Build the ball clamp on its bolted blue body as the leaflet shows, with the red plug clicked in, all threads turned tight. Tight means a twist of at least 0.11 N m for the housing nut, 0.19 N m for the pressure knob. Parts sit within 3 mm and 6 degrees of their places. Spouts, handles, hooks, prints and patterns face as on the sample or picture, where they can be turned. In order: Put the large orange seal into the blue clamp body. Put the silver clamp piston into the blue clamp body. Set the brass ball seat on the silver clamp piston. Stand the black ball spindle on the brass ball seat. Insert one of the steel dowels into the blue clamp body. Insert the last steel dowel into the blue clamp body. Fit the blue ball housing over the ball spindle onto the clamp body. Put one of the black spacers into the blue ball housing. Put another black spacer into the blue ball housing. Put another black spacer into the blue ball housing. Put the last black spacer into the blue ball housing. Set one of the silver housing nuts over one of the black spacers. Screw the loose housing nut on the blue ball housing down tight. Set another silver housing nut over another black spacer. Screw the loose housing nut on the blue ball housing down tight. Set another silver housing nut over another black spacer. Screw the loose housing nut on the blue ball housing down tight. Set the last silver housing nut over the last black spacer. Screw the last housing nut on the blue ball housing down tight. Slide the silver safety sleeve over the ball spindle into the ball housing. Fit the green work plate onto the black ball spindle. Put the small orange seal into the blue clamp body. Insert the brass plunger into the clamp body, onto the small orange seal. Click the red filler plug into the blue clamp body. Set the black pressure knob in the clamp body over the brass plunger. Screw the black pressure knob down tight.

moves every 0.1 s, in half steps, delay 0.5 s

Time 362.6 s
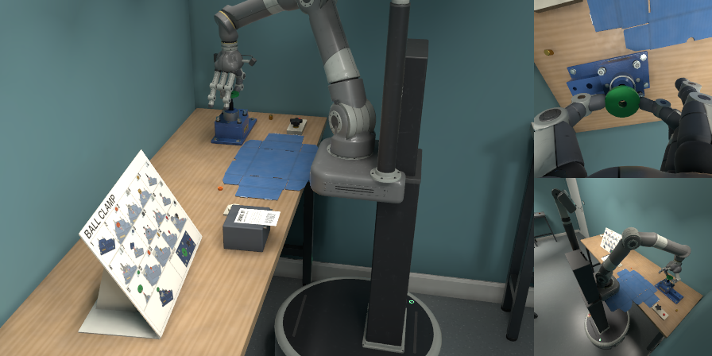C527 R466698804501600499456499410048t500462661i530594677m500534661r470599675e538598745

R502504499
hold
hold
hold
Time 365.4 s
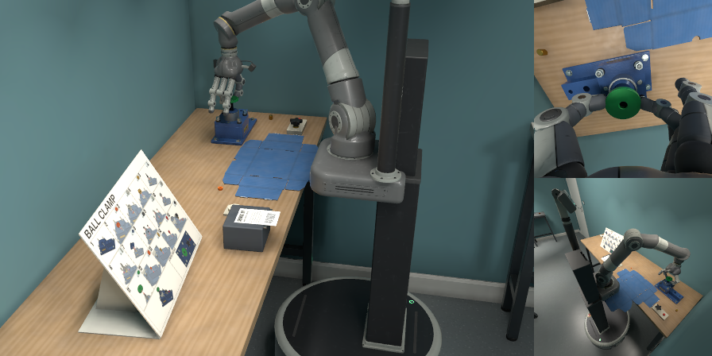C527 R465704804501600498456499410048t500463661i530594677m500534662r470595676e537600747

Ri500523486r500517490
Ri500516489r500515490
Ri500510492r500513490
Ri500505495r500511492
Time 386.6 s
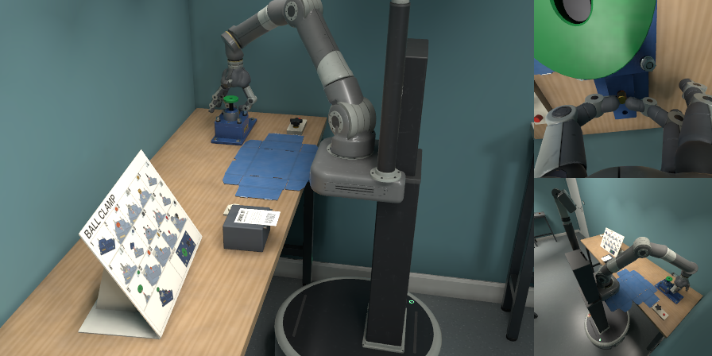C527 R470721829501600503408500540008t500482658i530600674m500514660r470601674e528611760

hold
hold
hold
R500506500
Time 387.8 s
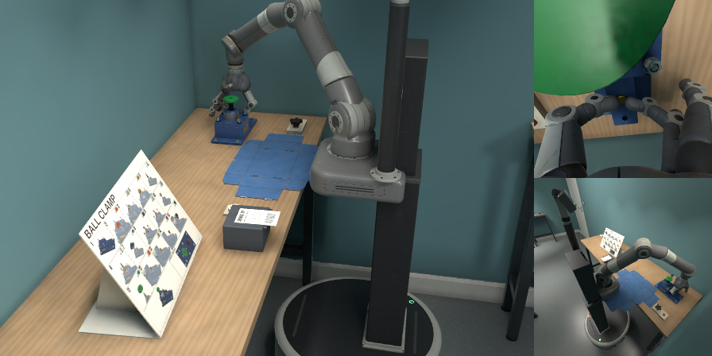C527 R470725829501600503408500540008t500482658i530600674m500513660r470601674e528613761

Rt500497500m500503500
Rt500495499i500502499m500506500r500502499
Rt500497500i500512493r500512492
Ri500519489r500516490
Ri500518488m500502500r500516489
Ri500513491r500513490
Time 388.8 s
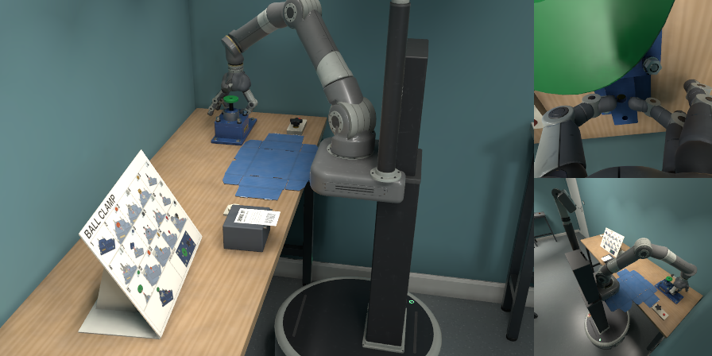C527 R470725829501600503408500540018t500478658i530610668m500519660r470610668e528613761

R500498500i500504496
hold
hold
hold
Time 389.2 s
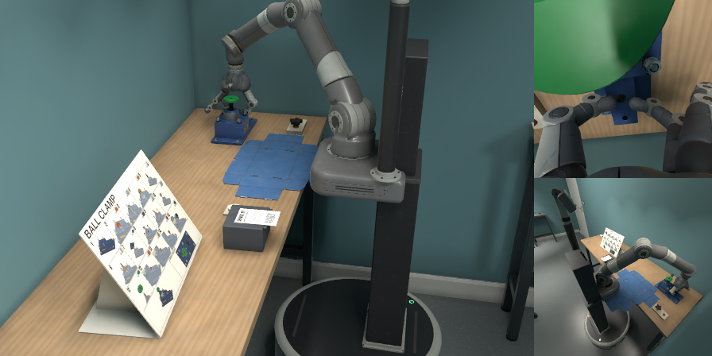C527 R470725829501600503408500540019t500478658i530619662m500520660r470623658e528613761

R506480499t500495500m500505500
R515462500
R549466502
R582484502498500501500
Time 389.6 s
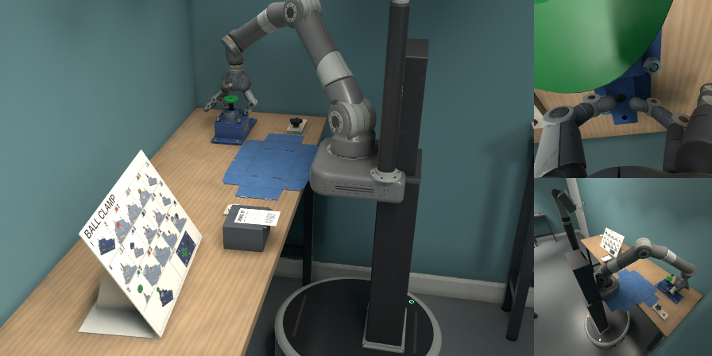C527 R470725829501600503408500540019t500478658i530624658m500520660r470625657e528613761

R603492503
R607494503498498501500
R607494503
R610494504497500499500
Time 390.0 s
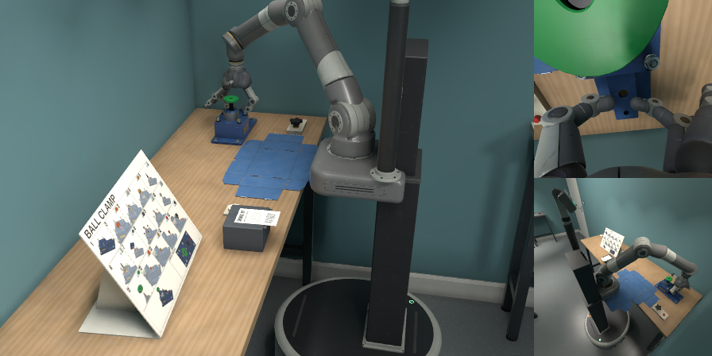C527 R471721829501600503408500540025t500475658i530625657m500523660r470624657e529611759

R610494504496500500500
R607494503
R600496502
R587498502e538490491
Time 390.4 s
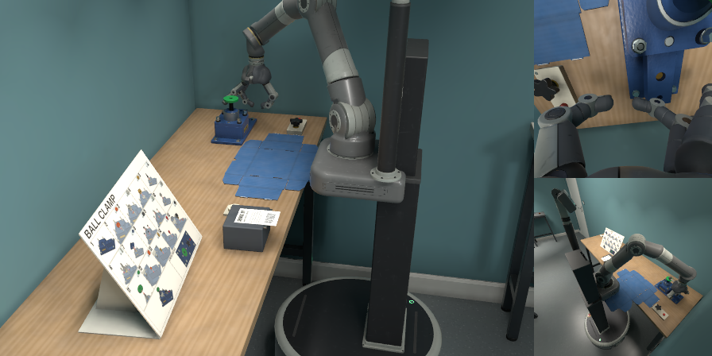C527 R492718830500600502408499539028t500473658i530625657m500525660r470624657e540603755

R556508503
R525518502
R504516500499498498500
R502506499
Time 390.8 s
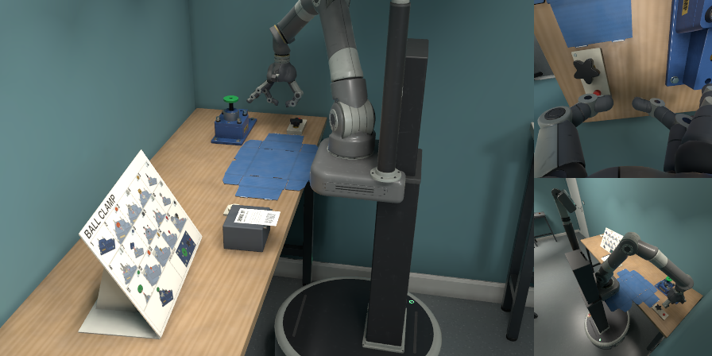C527 R516717830500600501408499539029t500473658i530625657m500525660r470624657e551599752

R502500499500500500500
hold
hold
R500518500
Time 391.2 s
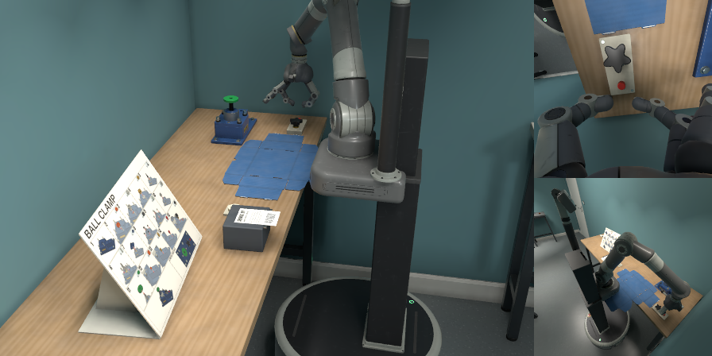C527 R529719831500600500408500539029t500473658i530625657m500525660r470624657e556597751

R500536500
R500544500
R502540499
R502534499
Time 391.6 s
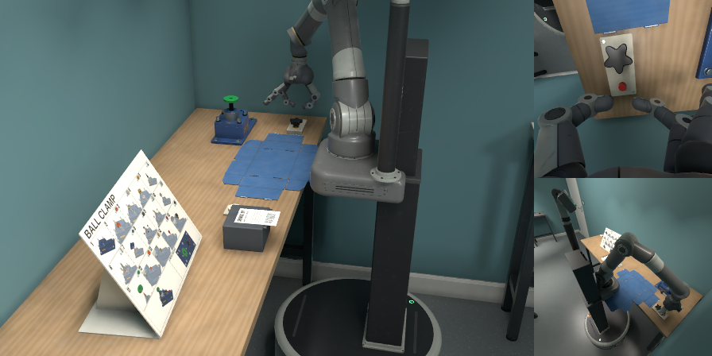C527 R529720831500600500408500538029t500473658i530625657m500525660r470624657e556598751

R500526500
R500514500
R499504498
hold
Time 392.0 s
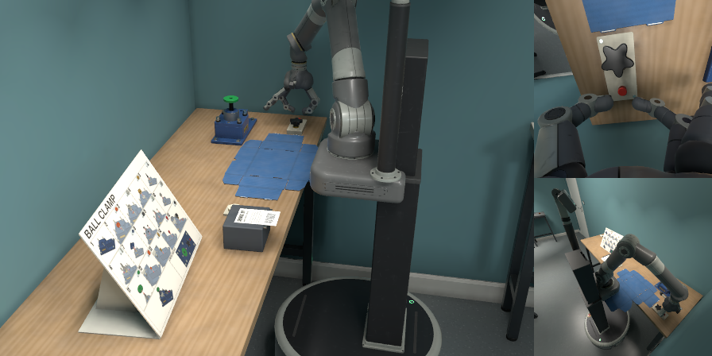C527 R529726831500600500408500538029t500473658i530625657m500525660r470624657e556600755

R500500500
hold
hold
hold
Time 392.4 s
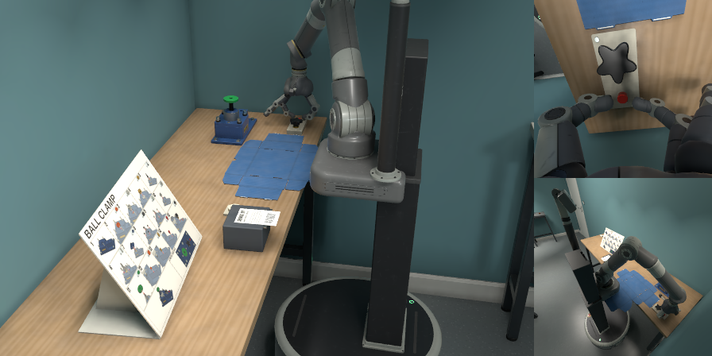C527 R529732831500600500408500538029t500473658i530625657m500525660r470624657e555602757

Rt500508500m500495500
R500502500
Rm500495500
Rm500495500
Rt500502500m500495500
Rt500502500m500495500
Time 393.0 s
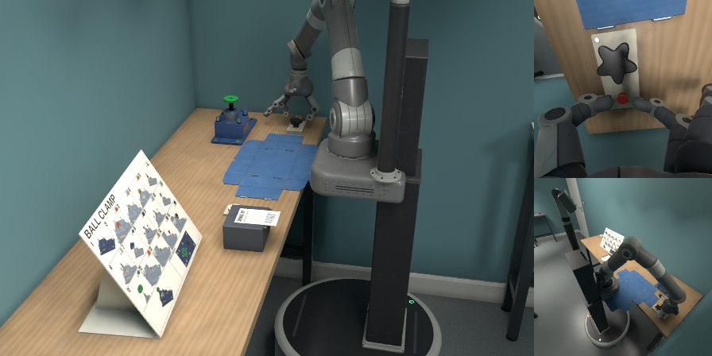C527 R529732831500600500408500538029t500473658i530625657m500525660r470624657e555602757

Rt500503499m500495499
Rt500504499m500495500
Rt500500499m500499499
Rt500501498i500498502m500496498r500498502
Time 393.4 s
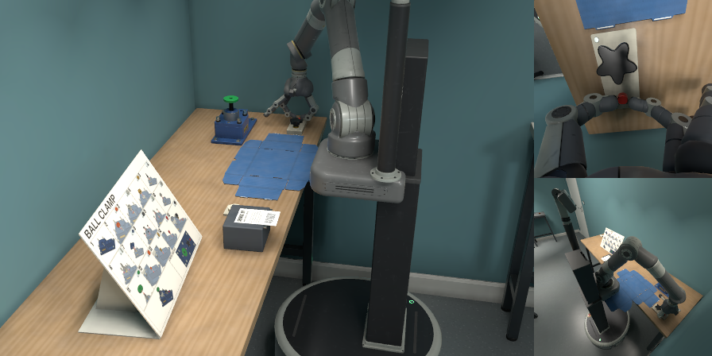C527 R529732831500600500408500538015t500480659i530625657m500519660r470624657e555602757

Rt500503497i500493506m500494496r500493506
Rt500504497m500493496
R500498500t500505497i500492506m500492496r500492506
R500482500i500492506r500492506
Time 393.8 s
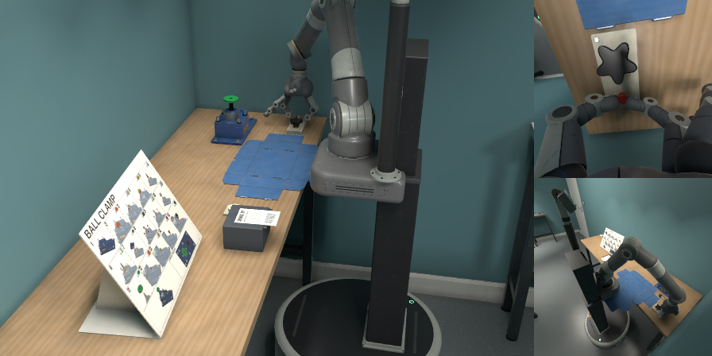C527 R529732831500600500408500538010t500482659i530625657m500515661r470624657e555602757

R500464500i500492506r500492506
R496454500i500492505r500492505
R489452501i500492505r500492505
R478454504i500492505r500492505
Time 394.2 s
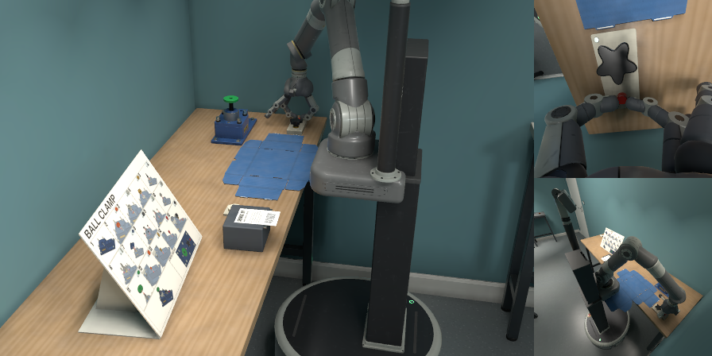C527 R529732831500600500408500538010t500481658i530619662m500514660r470619662e555602757

R463458506i500492505r500492505
R441470510i500492505r500492504
R418482514i500493504r500495502
R406492515500498500500r500497501
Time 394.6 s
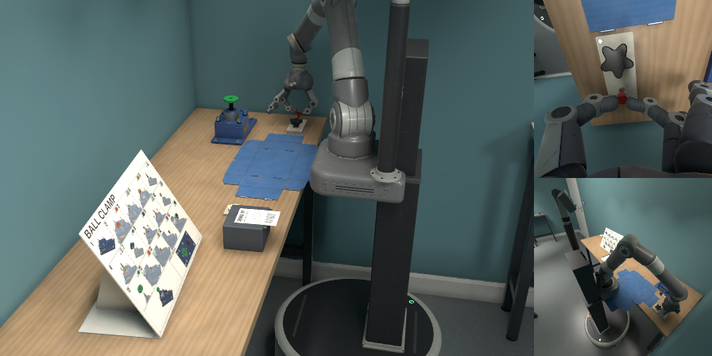C527 R529724831500600500408500538010t500481658i530609668m500514660r470609669e555599754

R399494516r500496502
R399496516
R399498516
R399498516
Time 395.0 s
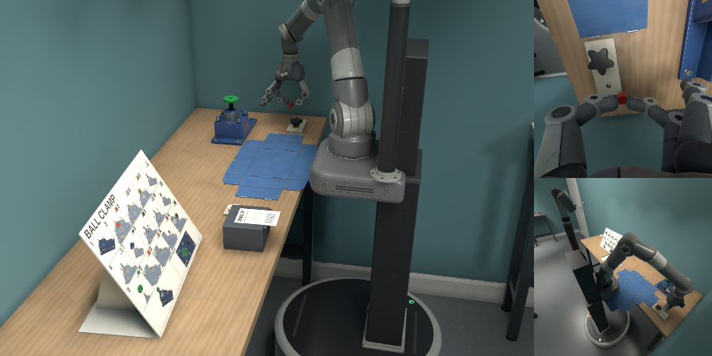C527 R518716832500600500408500538010t500481658i530600674m500514660r470600674e553599752

R402498517501498502500
R410500515e460542527
R426506512
R459514506
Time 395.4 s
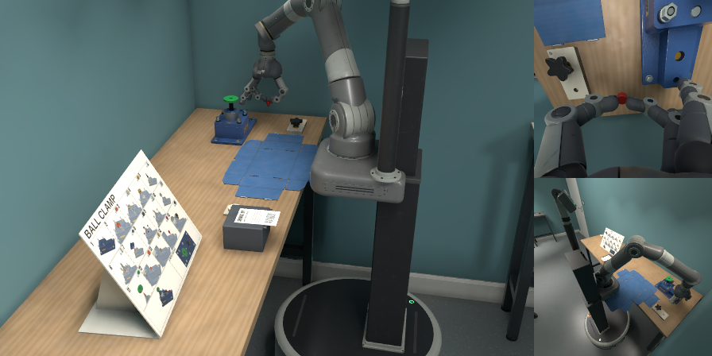C527 R497715836500600500407500538010t500481658i530597676m500514660r470595676e543604758

R486522502
R501516502
hold
R500500500
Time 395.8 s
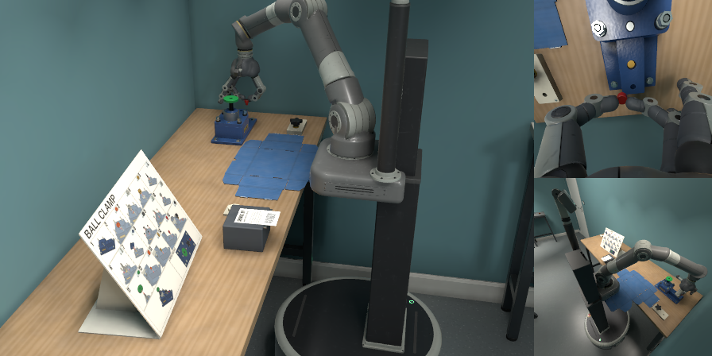C527 R476715839500600500407500537010t500481658i530597676m500514660r470595677e533613764

hold
hold
R499506498
R498512496501500502500
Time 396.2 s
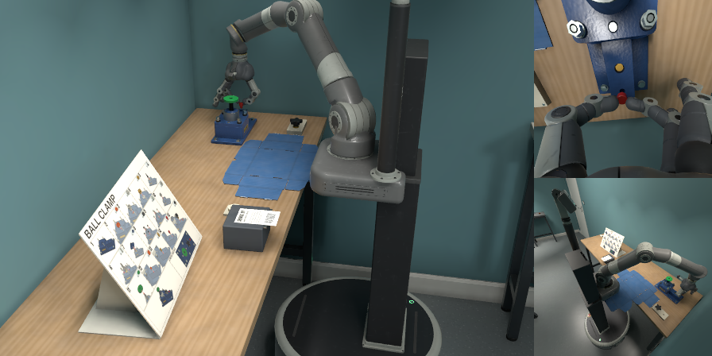C527 R472719840500600500407500537010t500481658i530597676m500514660r470595677e529617766

R499512498
R500508500
R501506502
R501506502
R501506502
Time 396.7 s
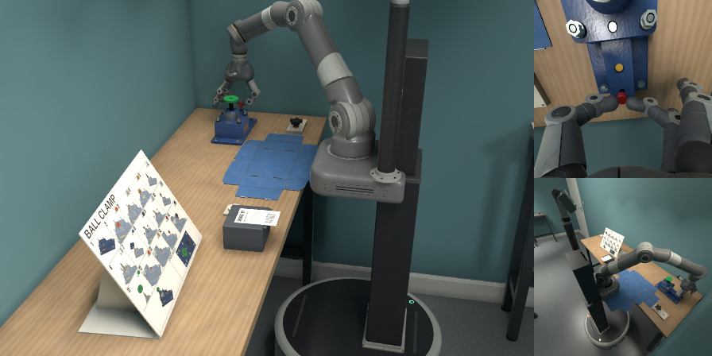C527 R472719840500600500407500537010t500481658i530597676m500514660r470595677e530617766

R500506500
R499506498
hold
hold
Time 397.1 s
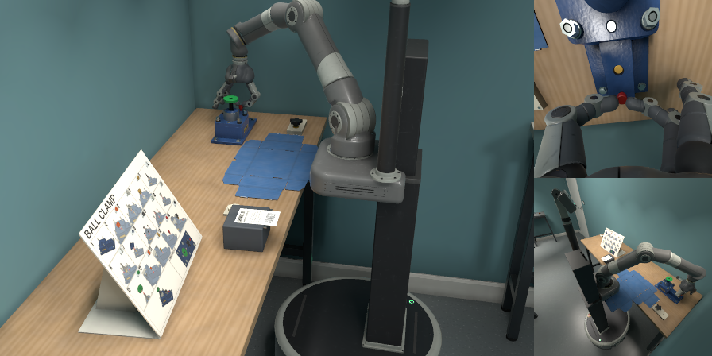C527 R472721840499600500407499537010t500481658i530597676m500514660r470595677e530617766

hold
R499512498t500509495i500502499m500485492r500504498
R499518498t500515492i500502498m500477486r500505497
R499522498t500517490i500501499m500473482r500503498
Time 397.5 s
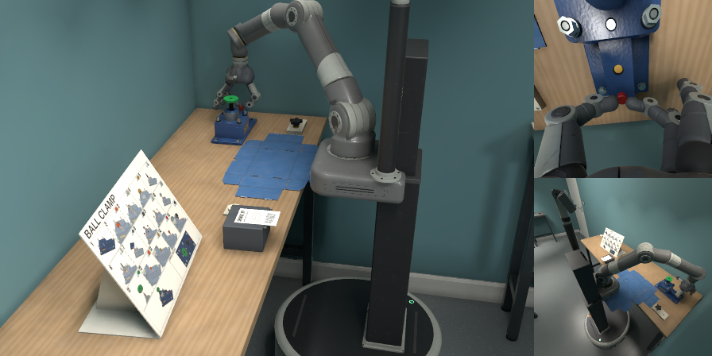C527 R472722840499600501407499537010t500481658i530597676m500514660r470595677e529617767

R499528498i500499500r500499500
R497530499i500497501r500497501
R499532498t500518490
hold
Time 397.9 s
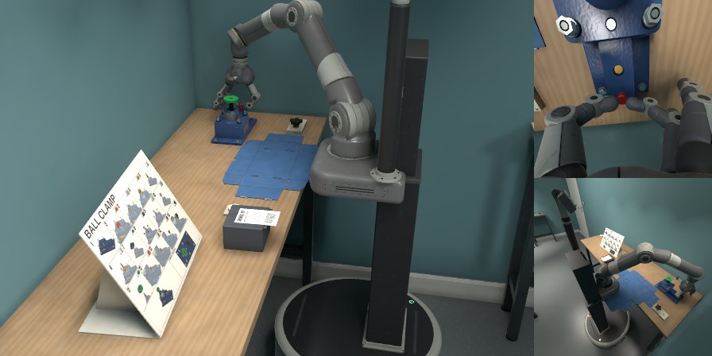C527 R472723840499600501407498537010t500481658i530598675m500515660r470596676e529618767

R499532498
hold
hold
hold
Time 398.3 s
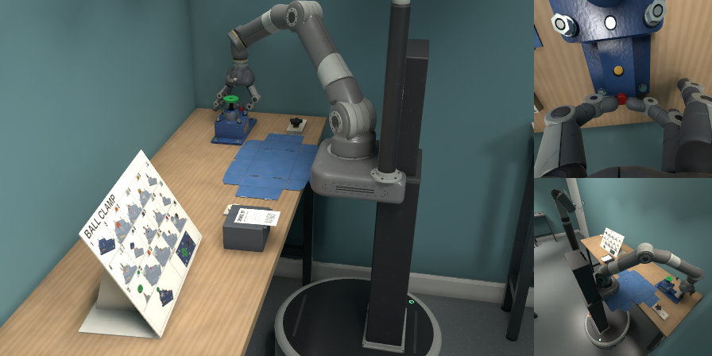C527 R472724840498600501407498537010t500481657i530597675m500515659r470596675e529618767

R499524498
R499516498
R499510498
R499504498t500514493i500499501m500479488r500499501
R499502498t500505498i500499500m500492497r500499500
Rt500499500i500500499m500500499r500500499
R499502498t500497499i500501500m500502499r500501500
Rt500496499i500501500m500504499r500501500
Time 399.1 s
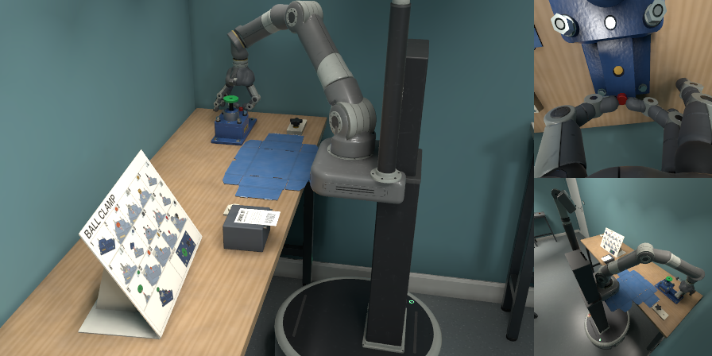C527 R472724840499600501407498537010t500481657i530595676m500515659r470596675e529618767

Rt500495499m500505500
R500498500t500497500i500513493m500505501r500512493
Rt500498501i500517491m500504501r500520489
Ri500517490r500520488
Ri500516489r500514490
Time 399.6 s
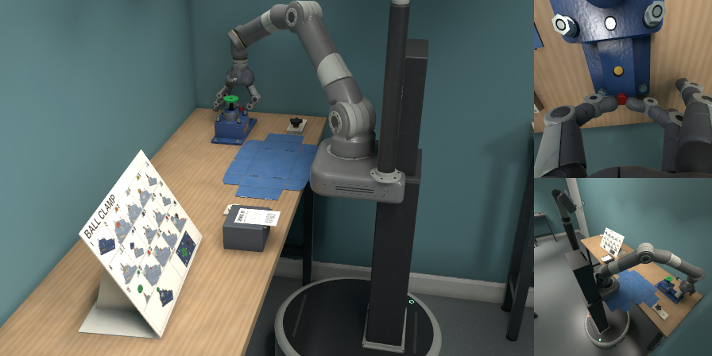C527 R472724840499600500407499537012t500480657i530596675m500515659r470596675e529618767

Ri500513490r500510492
R500496500i500510492r500508493
R500478500
R507462497t500496500m500505500r500503498
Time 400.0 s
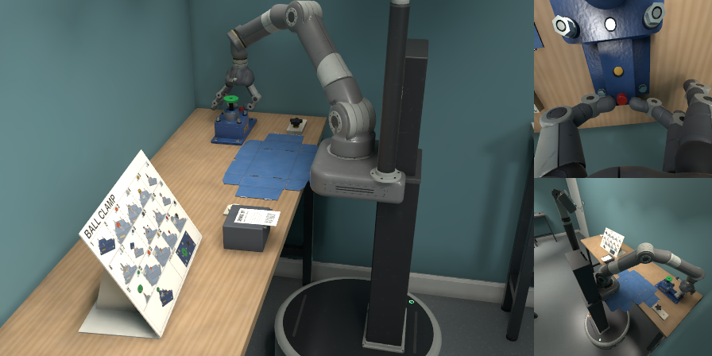C527 R472724840499600501407499537021t500476657i530608669m500520660r470610668e529618767

R538462482500502500500t500488500i500501499m500513500r500502499
R572476469500506500500t500486503i500501499m500515503
R592484462500508500500
R597490457497508499500
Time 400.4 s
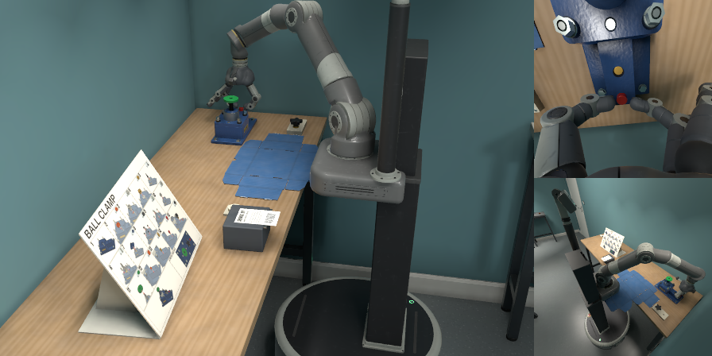C527 R472723840499600500407499537022t500476658i530623659m500521660r470622659e529618767

R599492457497508499500
R599492457499510498500
R601492456499510498500
R599492457497508499500
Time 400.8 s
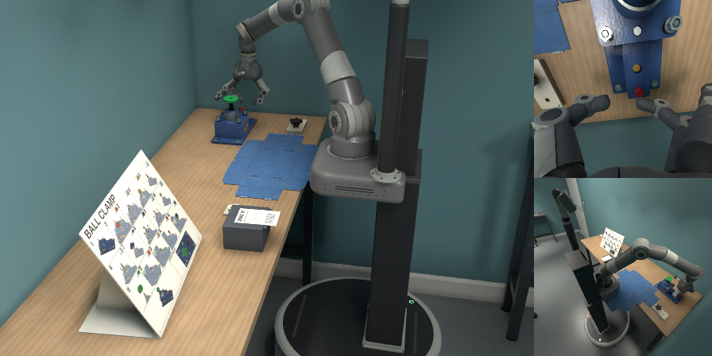C527 R483716835499600501408498539044t500466659i530624657m500533661r470625657e535610761

R592492460497508499500
R579496466498506496500
R549508477498504496500
R522520490
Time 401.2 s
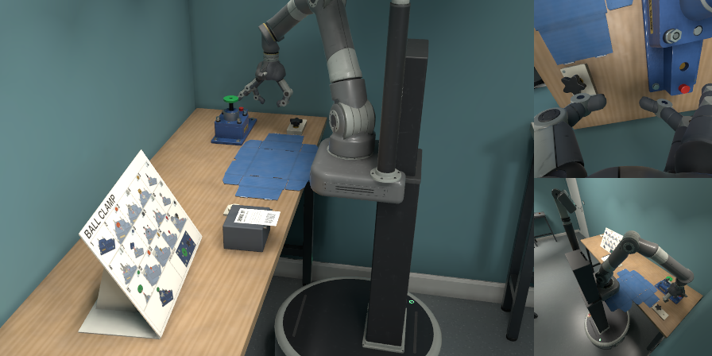C527 R505714826499600501411498546052t500461661i530625657m500537663r470625657e546599750

R508518498
hold
hold
hold
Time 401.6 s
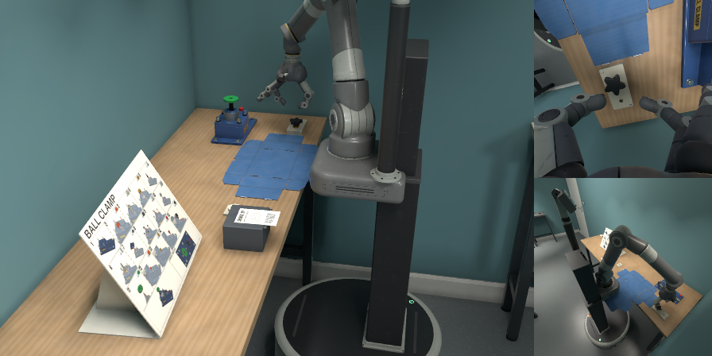C527 R523713817499600501413499550052t500461661i530625657m500537663r470625657e554592739

hold
R500518500
R499536498e503508521
R499544498
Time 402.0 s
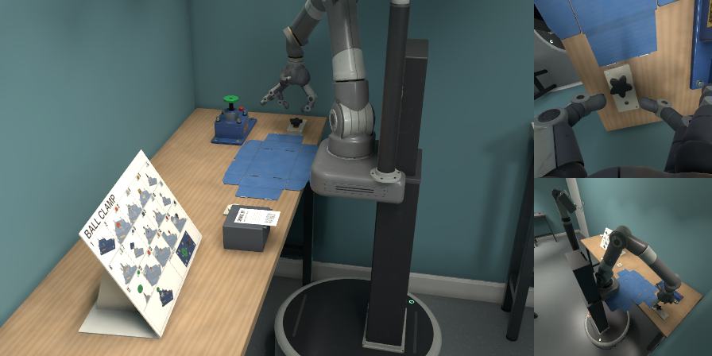C527 R525716817500600500414500551052t500461661i530625657m500537663r470625657e554592740

R500540500
R499532498
R500526500
R500514500
hold
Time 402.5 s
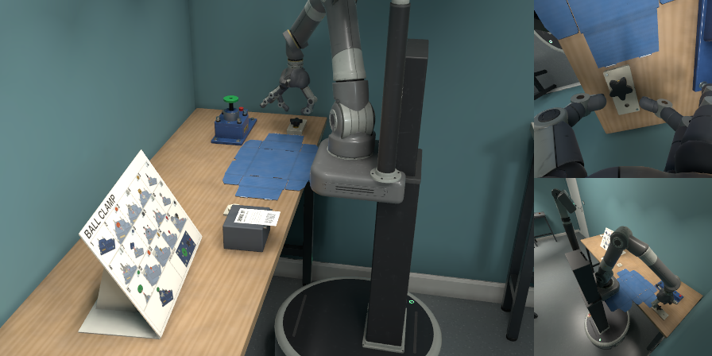C527 R525720817500600500414500551052t500461661i530625657m500537663r470625657e554593742

hold
hold
R500502500
hold
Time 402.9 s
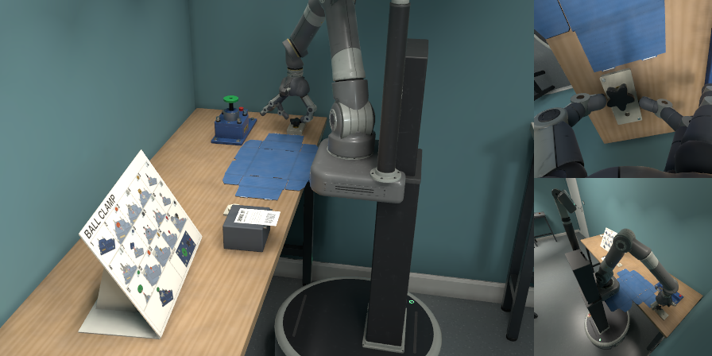C527 R525727816500600500414500551052t500461661i530625657m500537663r470625657e554595746

hold
hold
Rt500506497m500495497
hold
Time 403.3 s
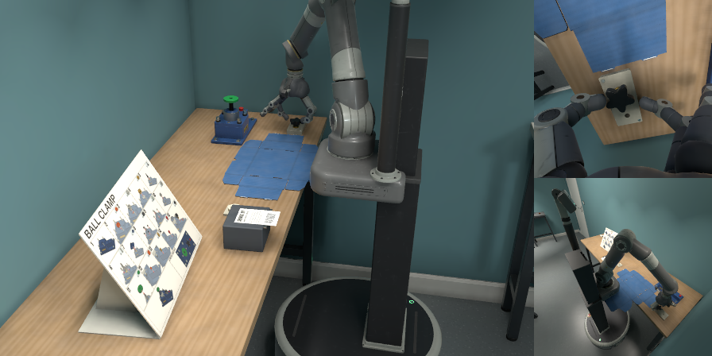C527 R525728817500600500414500551052t500461661i530625657m500537663r470625657e554595746

R500502500m500495498
Rm500496500
Rt500496501m500495500
Rm500495500
Rt500505500m500498499
Rt500510497i500495504m500494497r500497502
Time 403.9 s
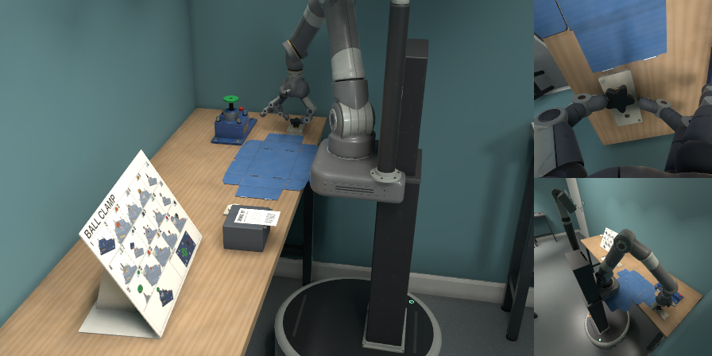C527 R525728817500600500414500551045t500465659i530625657m500533661r470625657e554595746

Rt500514496i500493506m500489495r500493506
Rt500512496i500493506m500486494r500492507
Ri500492506r500492506
Ri500492506m500486494r500492506
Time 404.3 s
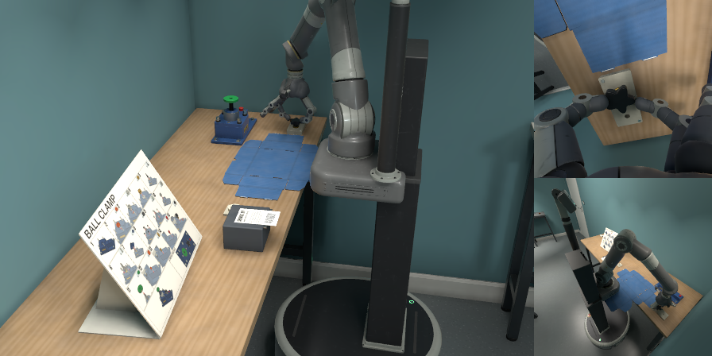C527 R525728817500600500414500551041t500464659i530625657m500529660r470625657e554596747

R498496501t500511495i500492506r500492506
R498480501i500492505r500492505
R498462501i500492505r500492505
R488452503i500492505r500495503
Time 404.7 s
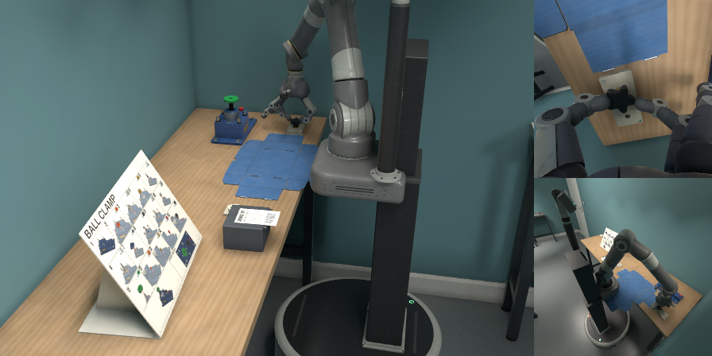C527 R525728816500600500414500551037t500468659i530619662m500528660r470620661e554596747

R477454506i500492505r500494503
R450466512i500492504r500494503
R426476516500502500500
R406484521500504500500m500487495r500495502
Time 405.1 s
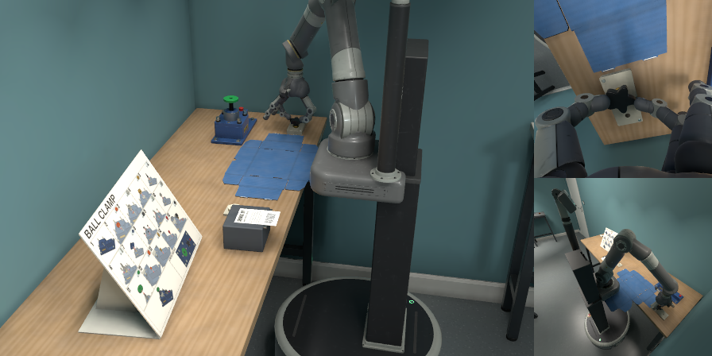C527 R525727816500600500414501551037t500468659i530610668m500528659r470610669e554595746

R398490523i500497501r500495502
R396492524500502500500
R396490524501504502500
R396490524501504502500
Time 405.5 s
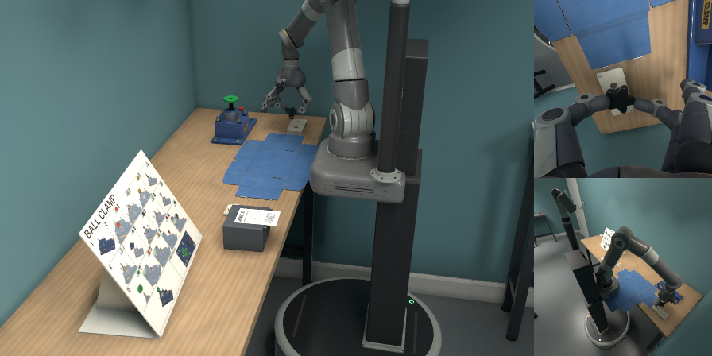C527 R519717818500600500414500550037t500468659i530600674m500528659r470602673e553594743

R398490523
R406492521501502502500
R422498518
R455510512501502502500
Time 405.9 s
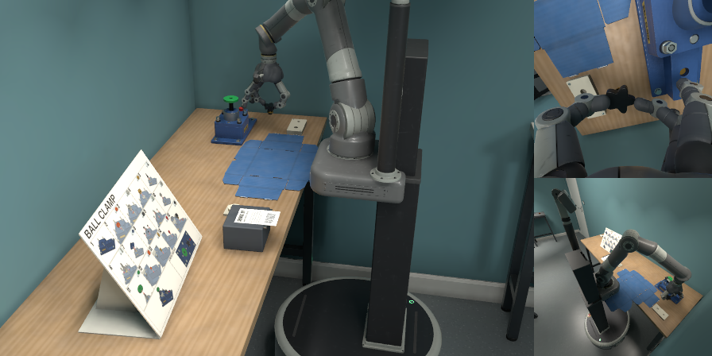C527 R498715823501600500415501552037t500468659i530596676m500528659r470596675e544599749

R482522504
R498516501
hold
R502500499
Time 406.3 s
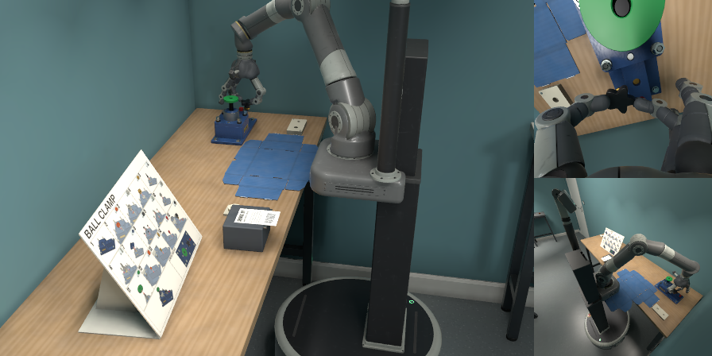C527 R476713828500600500416500555037t500468659i530595676m500528659r470596676e533607756

hold
hold
hold
R499504498500500496500
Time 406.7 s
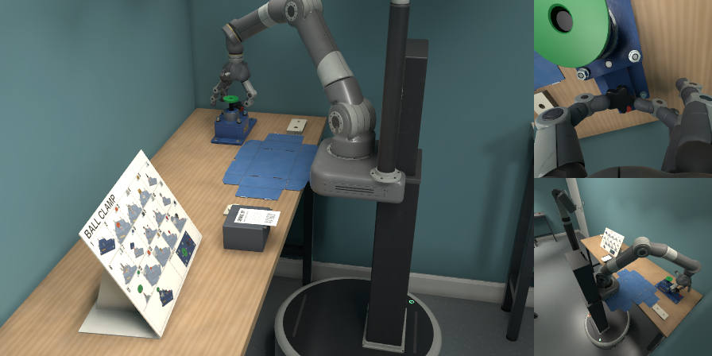C527 R469716829500600500417500555037t500468659i530595676m500528659r470596676e528611759

R497510497501500493500
R497512499
R500508500e502506508
R503506503499500498500e504504509
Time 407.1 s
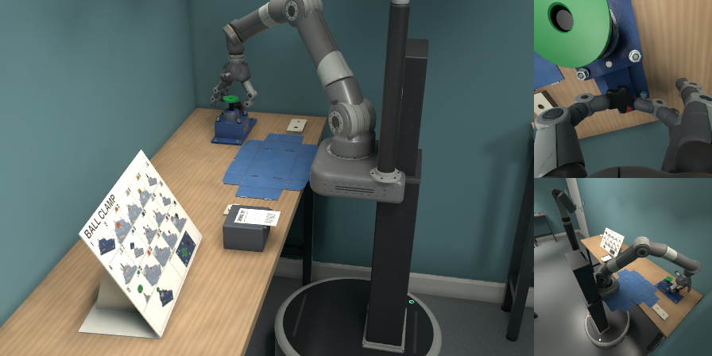C527 R469716829499600500417500555037t500468659i530595676m500528659r470596676e529611759

R503506503
hold
R500506500t500511494m500488496r500498501
hold
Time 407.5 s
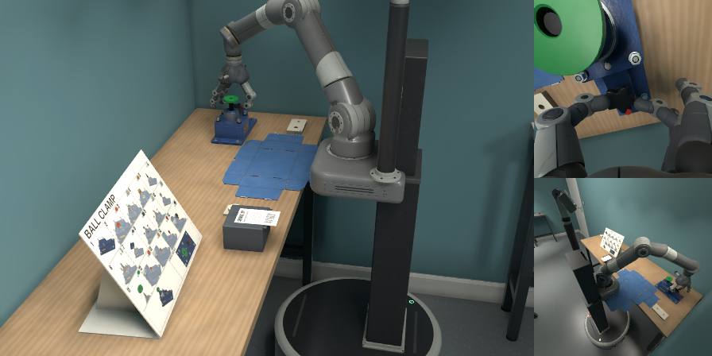C527 R469718829503600500417502555037t500468659i530595676m500528659r470596676e527612759

hold
hold
R500504500t500506498m500493499
Rt500500501m500499500r500501500
R500502500t500498500m500501500
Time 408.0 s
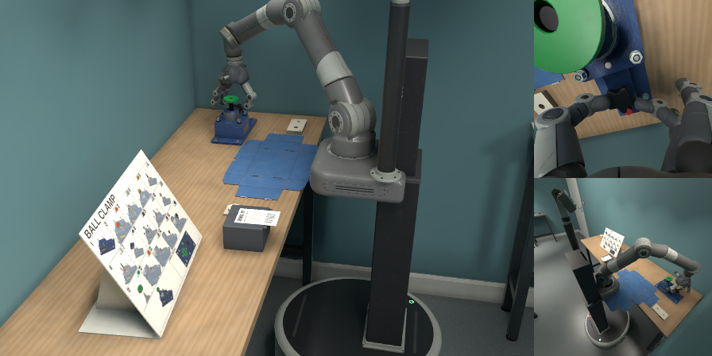C527 R469718829503600500417503555037t500468659i530595676m500528659r470595676e527613760

Rt500497500m500502500
R502500499t500496500m500504500
Rt500493503i500508496m500508506r500508496
R499498498t500489511i500516491m500519520r500516491
Rt500482517i500517491m500517518r500517490
Rt500486514i500516490m500512511r500516489
Ri500514490r500514489
Ri500511491r500512491
